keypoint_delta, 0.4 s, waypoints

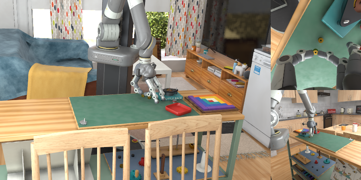R 80 615 1600, 2 100 -2, 79 -3 -61, 10, tips 0 -18 158, 30 105 171, 0 15 161, -30 105 171. Base. Camera 1494, 2 35 94, 100 -6 0

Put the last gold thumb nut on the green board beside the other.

R499517501508499493492500505t500502499i500500500m500495497r500500500 B500500500
